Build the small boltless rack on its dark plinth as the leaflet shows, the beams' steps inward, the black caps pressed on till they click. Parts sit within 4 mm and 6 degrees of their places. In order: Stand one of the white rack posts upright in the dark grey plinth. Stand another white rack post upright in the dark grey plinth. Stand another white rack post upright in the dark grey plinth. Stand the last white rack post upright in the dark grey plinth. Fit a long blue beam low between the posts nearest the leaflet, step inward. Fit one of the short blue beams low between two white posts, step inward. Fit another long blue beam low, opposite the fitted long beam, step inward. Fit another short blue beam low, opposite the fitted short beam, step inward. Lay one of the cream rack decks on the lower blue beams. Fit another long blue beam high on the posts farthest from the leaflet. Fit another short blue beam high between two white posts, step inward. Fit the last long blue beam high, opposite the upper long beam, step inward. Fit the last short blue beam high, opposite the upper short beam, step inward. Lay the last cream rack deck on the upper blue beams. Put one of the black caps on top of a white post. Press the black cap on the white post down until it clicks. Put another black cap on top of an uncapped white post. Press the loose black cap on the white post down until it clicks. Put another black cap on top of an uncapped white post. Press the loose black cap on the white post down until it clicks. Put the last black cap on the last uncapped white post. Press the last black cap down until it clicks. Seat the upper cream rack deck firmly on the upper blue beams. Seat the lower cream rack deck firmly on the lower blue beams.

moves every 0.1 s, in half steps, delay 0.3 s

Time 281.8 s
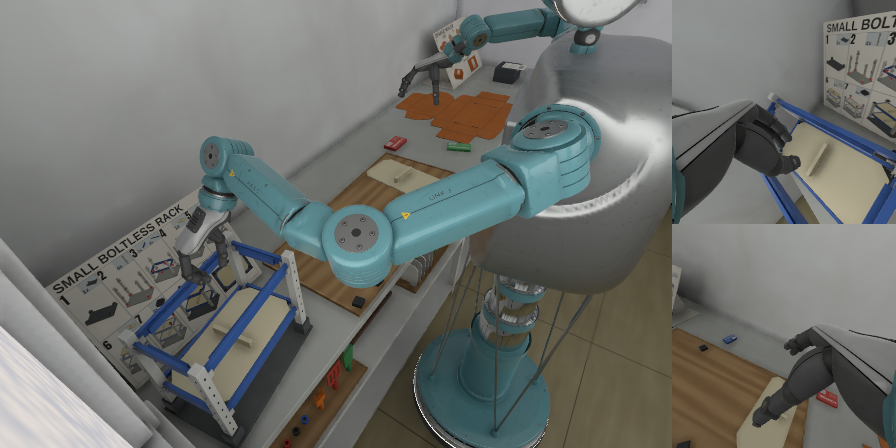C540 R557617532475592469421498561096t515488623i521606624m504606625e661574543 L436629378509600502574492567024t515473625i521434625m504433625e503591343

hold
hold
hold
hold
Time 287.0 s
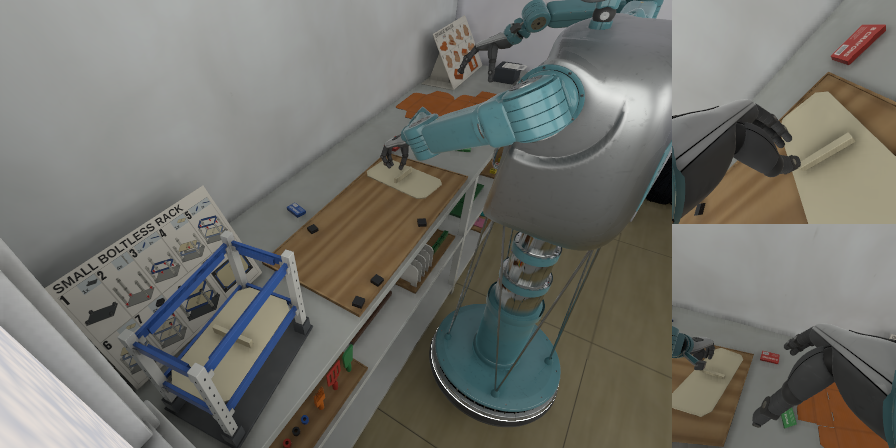C540 R611617572467592477439498579096t515488623i521606624m504606625e714574556 L548686549501600498577498436024t515473625i521434625m504433625e551615465

L505502504500504500500
hold
hold
hold
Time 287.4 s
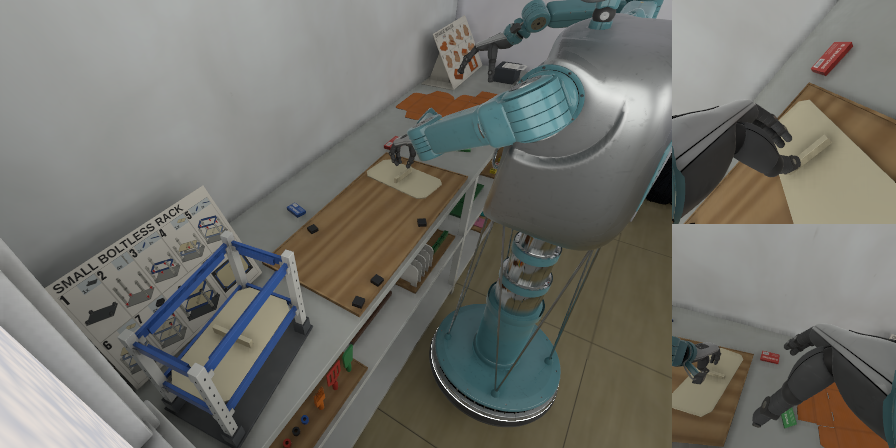C540 R611617572467592477439498579096t515488623i521606624m504606625e714574556 L552687551500600499571499430024t515473625i521434625m504433625e553616466

L502516499503500500500
L502532499
L503540500
L502538499
L502530499
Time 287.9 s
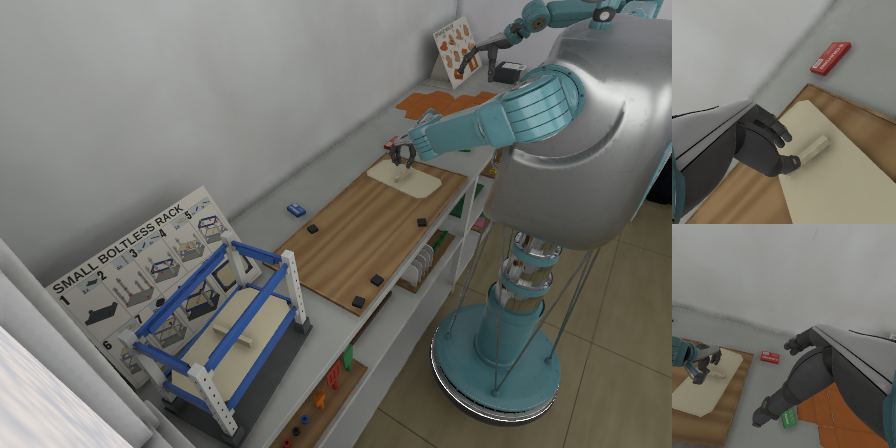C540 R611617572467592477439498579096t515488623i521606624m504606625e714574556 L552690551500600500571500430024t515473625i521434625m504433625e554617465

L499522498
L500514500502500499500
hold
L498502501
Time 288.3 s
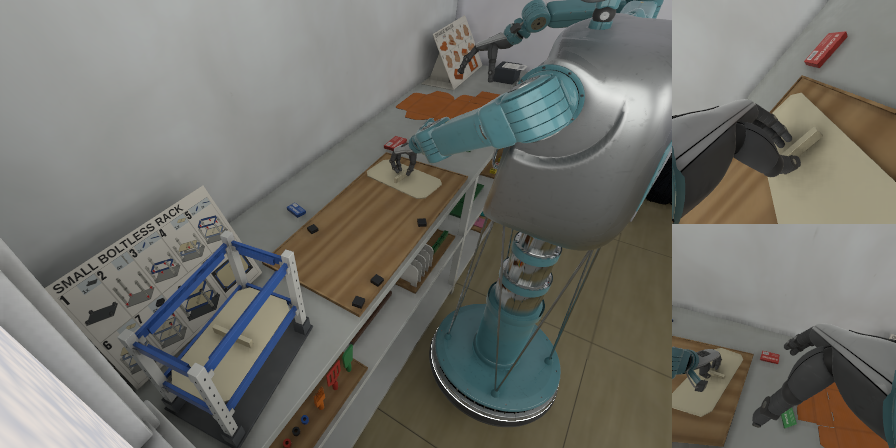C540 R611617572467592477439498579096t515488623i521606624m504606625e714574556 L552696551500600500571500430024t515473625i521434625m504433625e559619467

hold
hold
hold
Lt500490500i500511500m500511500
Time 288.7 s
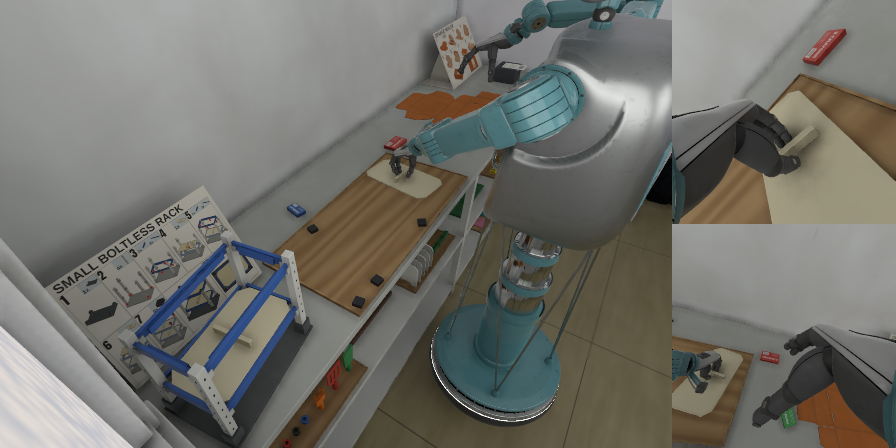C540 R611617572467592477439498579096t515488623i521606624m504606625e714574556 L552697551500600500571500430024t515473625i521434625m504433625e560619467

hold
hold
Lm500504500
Lt500497499i500504499m500503500
Lt501495498i500505499m500504499
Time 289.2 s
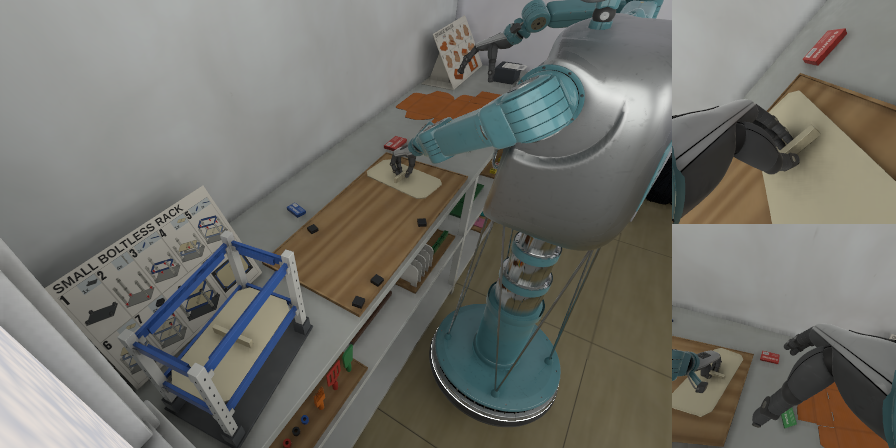C540 R611617572467592477439498579096t515488623i521606624m504606625e714574556 L552697551500600500571500430008t515466625i521442626m504442625e560619467

Lt501493497i500506499m500505499
Lt501491497i500506499m500505499
Lt501489496m500505498
Lt501486497i500505498
hold
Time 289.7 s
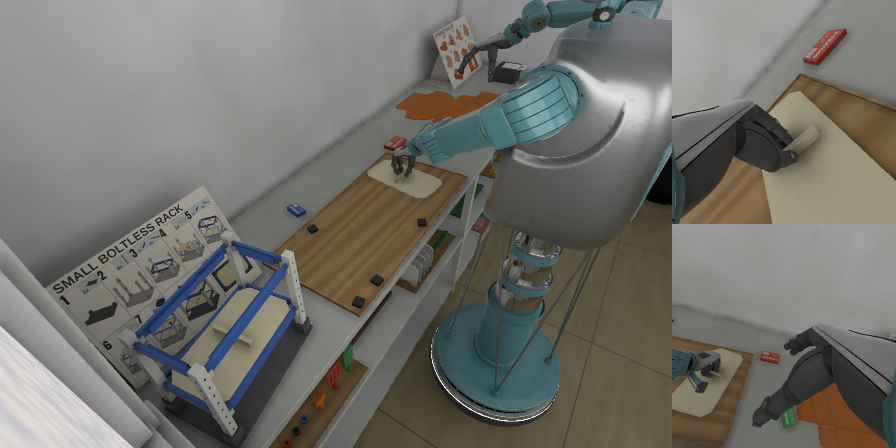C540 R611617572467592477439498579096t515488623i521606624m504606625e714574556 L552697551500600500571500430006t515466624i521445626m504445626e560619467

hold
L500486500
L500470500
L501458502
L500458500e468484496
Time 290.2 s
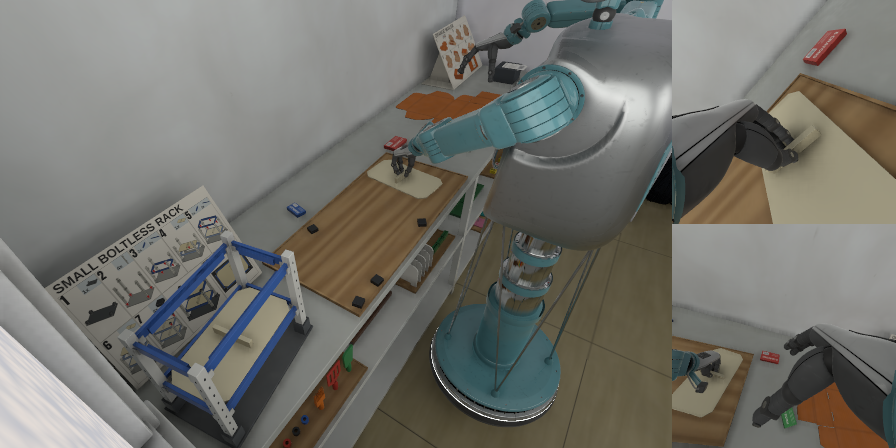C540 R611617572467592477439498579096t515488623i521606624m504606625e714574556 L552697551500600500571500430005t515464625i522444626m504444626e559619466

L500472500
hold
hold
hold
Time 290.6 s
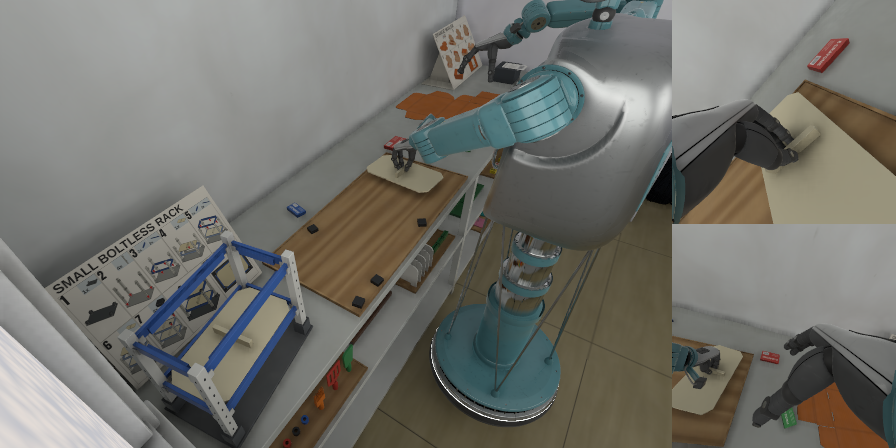C540 R611617572467592477439498579096t515488623i521606624m504606625e714574556 L552689551500600501571500430005t515464625i522444626m504444626e553617465

L491482484500490500500
L480462468500482500500
L467448453500476500500
L461440442500472500500
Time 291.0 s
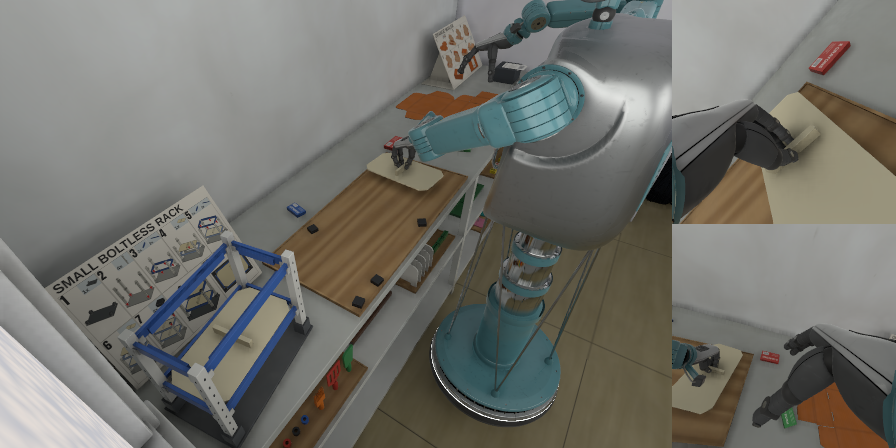C540 R611617572467592477439498579096t515488623i521606624m504606625e714574556 L552689550500600500572500430005t515464625i522444626m504444626e552617464

L456438431500470500500
L451438424500470500500e438488451
L446442420497472500500e440484447
L445446419497474500500e445484446
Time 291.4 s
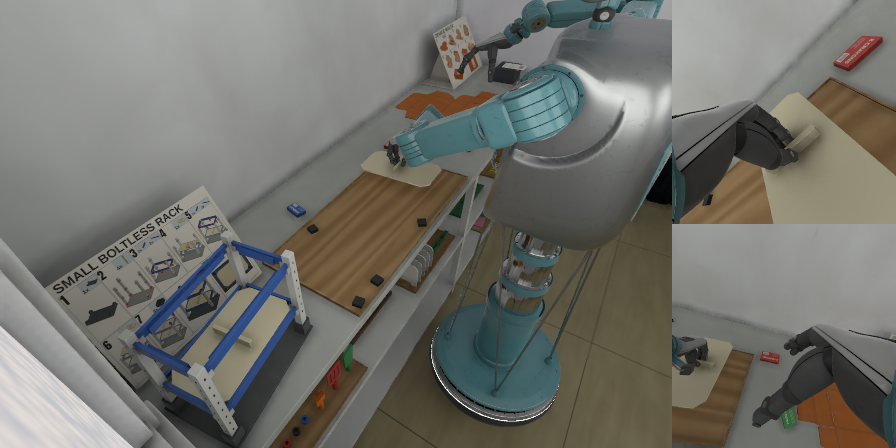C540 R611617572467592477439498579096t515488623i521606624m504606625e714574556 L545677540500600501583501444005t515464625i522444626m504444626e539616456

L447448418498474501500e448486441
L446450416498476501500e453486437
L446452416499476498500e457484435
L444456414499478498500e460482433
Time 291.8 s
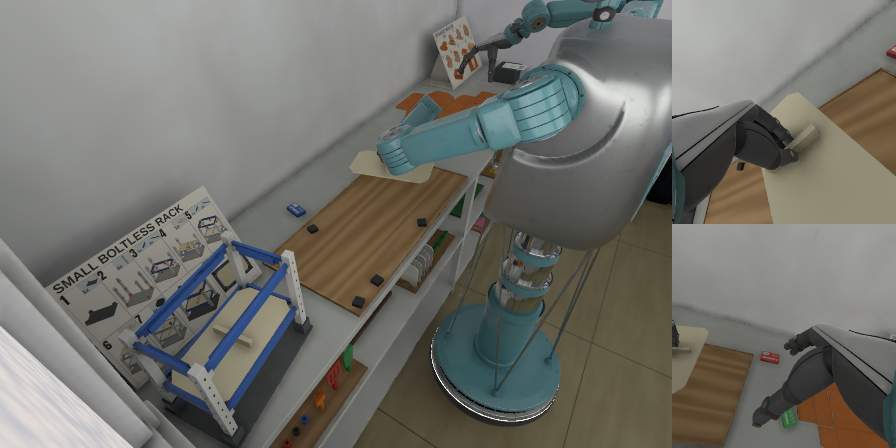C540 R611617572467592477439498579096t515488623i521606624m504606625e714574556 L534665523500600501592501462005t515464625i522444626m504444626e527613444

L444456414497478500500e463480431
L442456414498478501500e469478429
L443458413500478500500e472476426
L443462413499480498500e476476424
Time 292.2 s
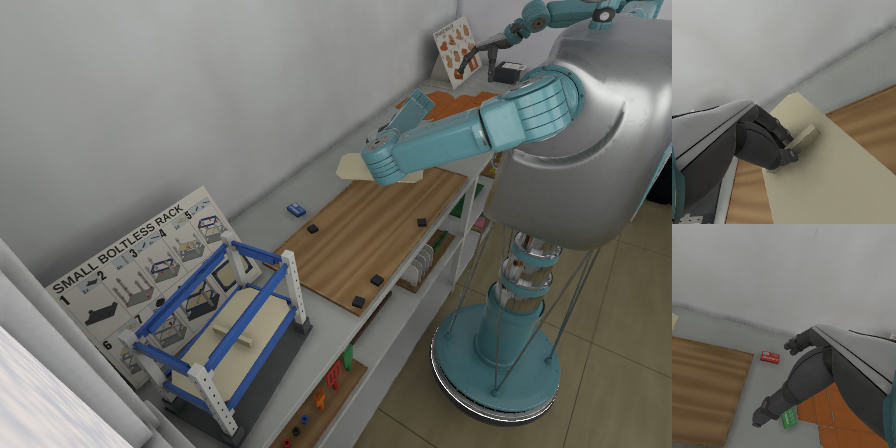C540 R611617572467592477439498579096t515488623i521606624m504606625e714574556 L521654503500600501598500479005t515464625i522444626m504444626e519609429

L444462414497480500500e480474423
L443462413498480501500e485470423
L443464413500480500500e489468419
L443466413500480500500e495466420
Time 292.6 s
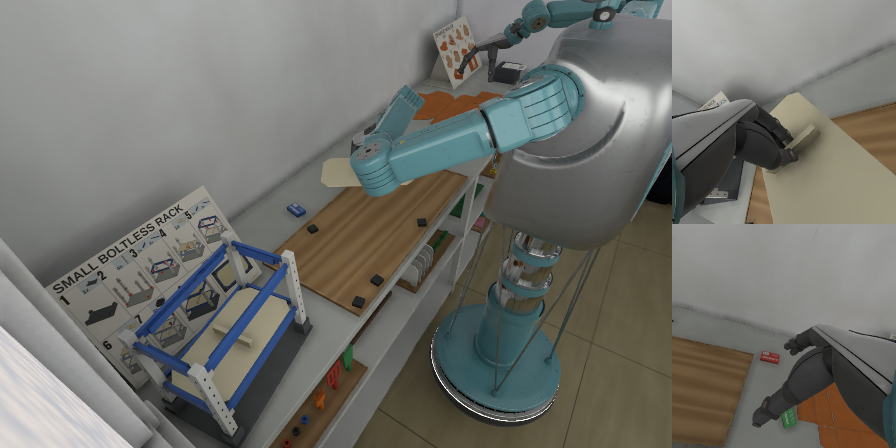C540 R611617572467592477439498579096t515488623i521606624m504606625e714574556 L511647487500600501600500492005t515464625i522444626m504444626e514604413

L443466413498480501500e499462422
L443466413498480501500
L440466412500480500500
L442468411500480500500
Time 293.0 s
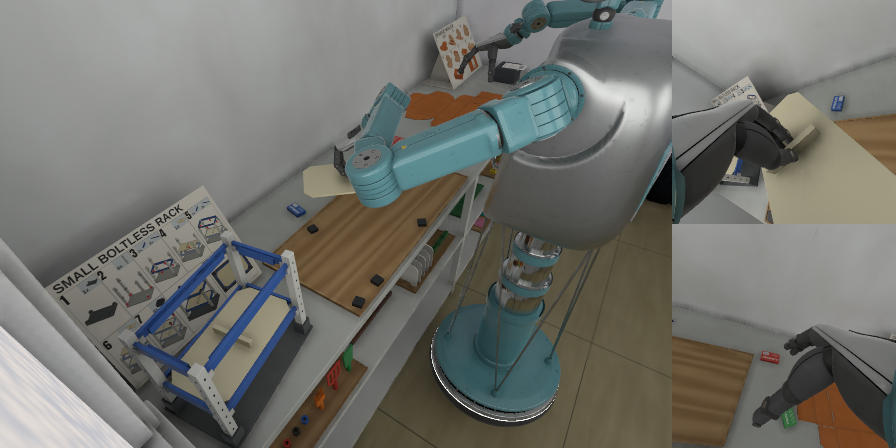C540 R611617572467592477439498579096t515488623i521606624m504606625e714574556 L499640469499600501600500507005t515464625i522444626m504444626e512597396

L442470411500480500500
L442470411498480501500
L441472410498480501500
L441474410500480500500
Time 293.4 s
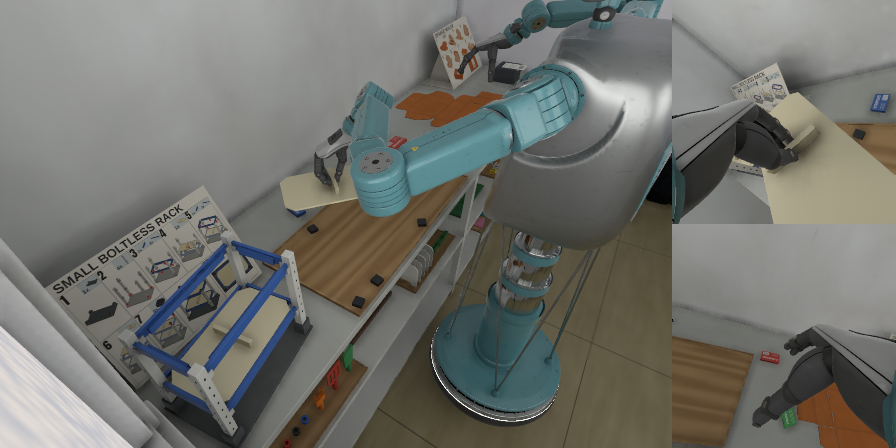C540 R611617572467592477439498579096t515488623i521606624m504606625e714574556 L487633450499600501598500521005t515464625i522444626m504444626e515589380

L441474410500478500500
L442474411500478500500
L441476410498478501500
L441480410498478501500
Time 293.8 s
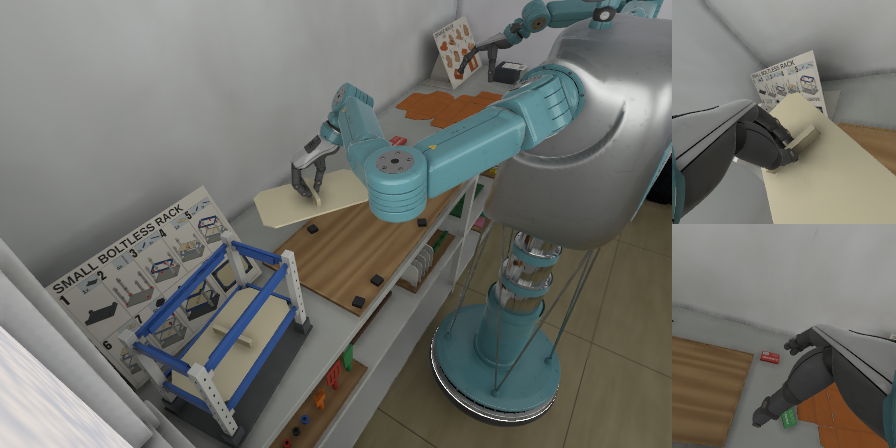C540 R611617572467592477439498579096t515488623i521606624m504606625e714574556 L475627431499600501593500536005t515464625i522444626m504444626e520581369

L441482410500478500500
L441482410500476500500
L440484408498476501500
L440488408498474501500
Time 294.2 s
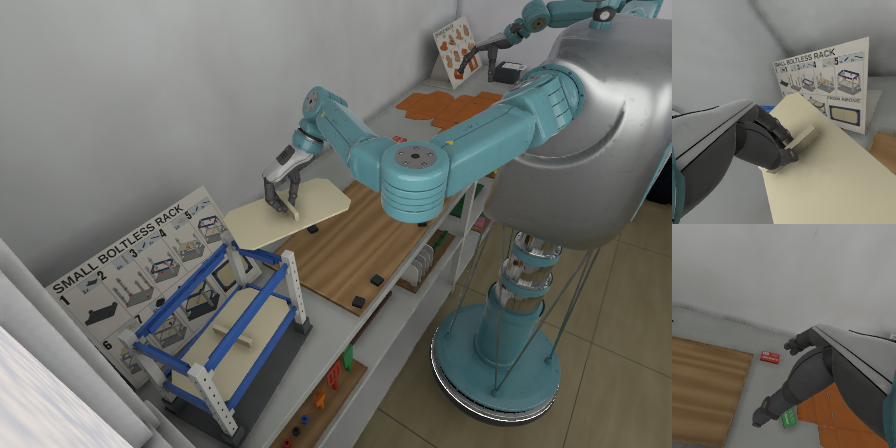C540 R611617572467592477439498579096t515488623i521606624m504606625e714574556 L461622410500600500586500552005t515464625i522444626m504444626e524576362

L440492408500472503500
L441496410500470503500
L442504411498468501500
L443510416498466501500
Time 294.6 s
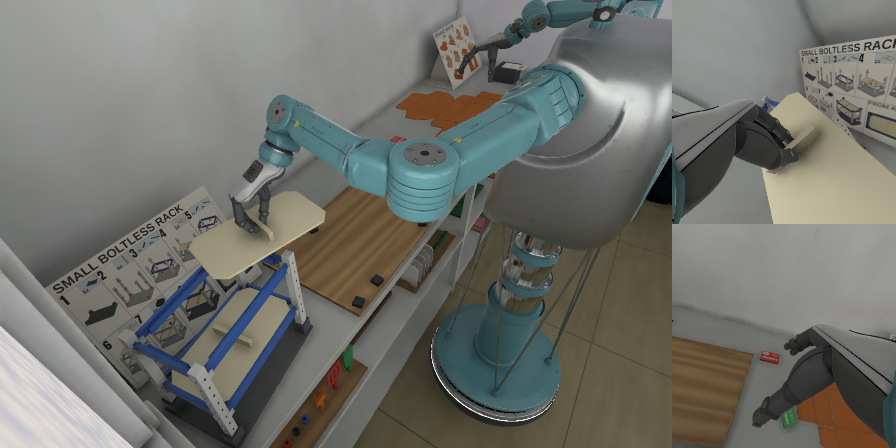C540 R611617572467592477439498579096t515488623i521606624m504606625e714574556 L449620393500600500576500565005t515464625i522444626m504444626e525575362

L450516430498468501500
L462522446500472503500e474514540
L478526469500482503500
L488524484498490501500
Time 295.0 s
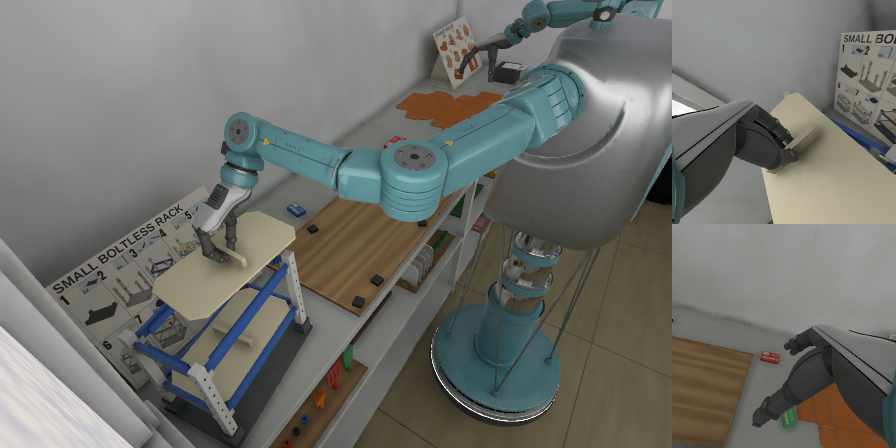C540 R611617572467592477439498579096t515488623i521606624m504606625e714574556 L437621374499600500559500581005t515464625i522444626m504444626e520580369

L495518493
L497510500498498501500
L500504500
L500502500
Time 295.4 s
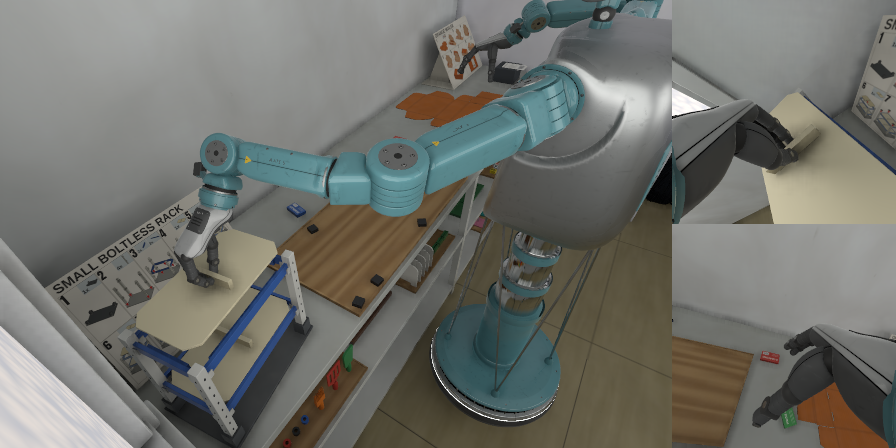C540 R611617572467592477439498579096t515488623i521606624m504606625e714574556 L433627368499600500548501587005t515464625i522443626m504444626e518581373

hold
hold
hold
L500498500
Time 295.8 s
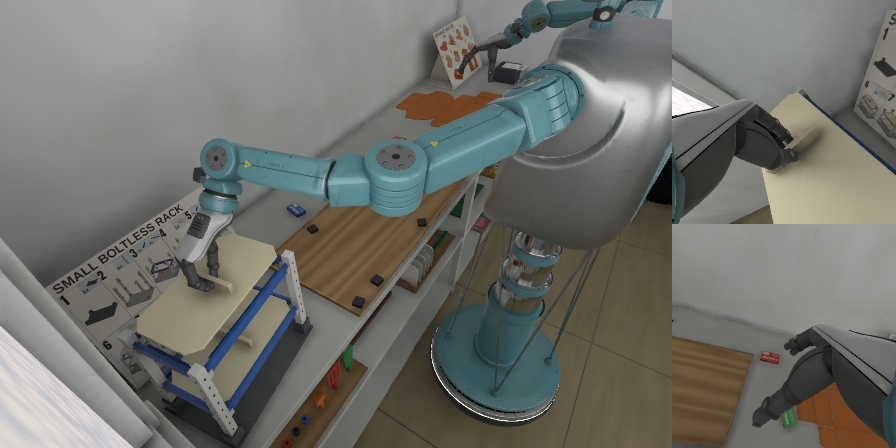C540 R611617572467592477439498579096t515488623i521606624m504606625e714574556 L433627368499600499548502588005t515464625i522443626m504444626e518582373

hold
hold
hold
L502506499503500500500
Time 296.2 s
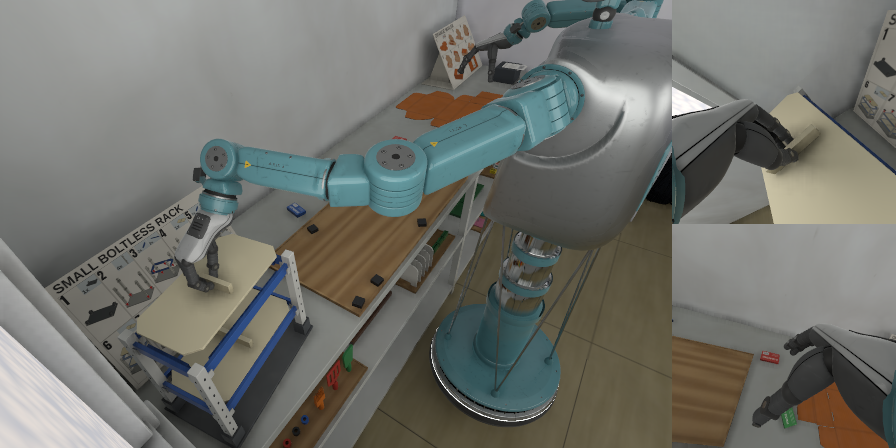C540 R611617572467592477439498579096t515488623i521606624m504606625e714574556 L433627368499600499548502588005t515464625i522444626m504444626e518582373

L502514496503502500500
L502522496
L500528497
L500522500
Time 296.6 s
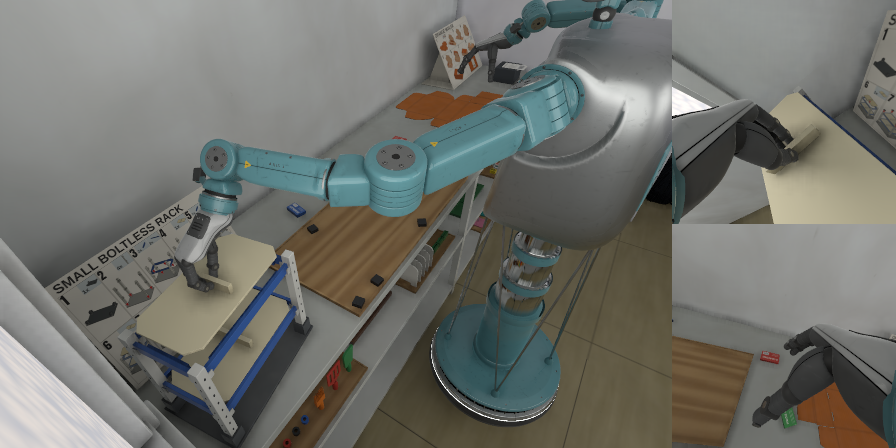C540 R611617572467592477439498579096t515488623i521606624m504606625e714574556 L433628368498600500548501588005t515464625i522444626m504444626e518582372

L500514500
L500510500
L500508500
L501506502500498500500
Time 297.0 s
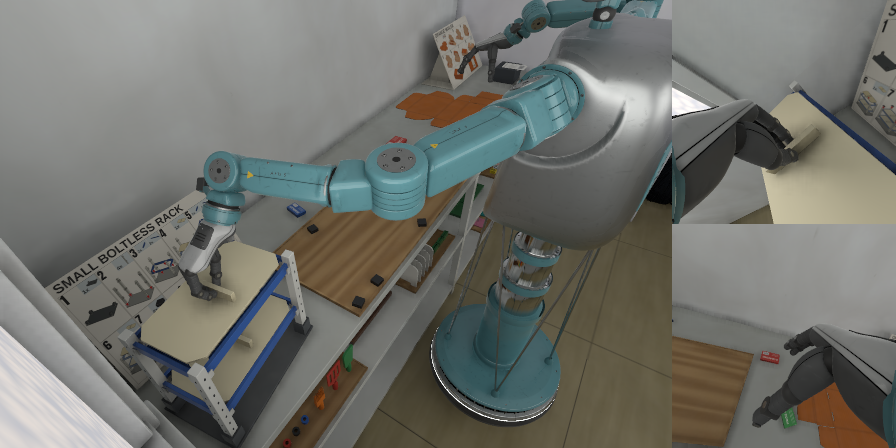C540 R610617572467592477439498579096t515488623i521606624m504606625e714574556 L433633367498600500549501587005t515464625i522444626m504444626e518583372

L501502502500494500500
L501500502500494500500
L500500500500494500500
hold
